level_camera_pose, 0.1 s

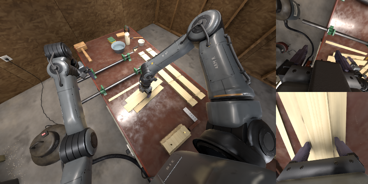R 56 696 357, 0 100 -1, 69 -1 -72, 82. L -314 461 309, 0 100 0, 74 0 68, 94. Base. Camera 725, 0 88 47, 100 0 0
R514674339500600499569499428082 L421615327500600500574500568094 B500500500

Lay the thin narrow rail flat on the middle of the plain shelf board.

R514671339
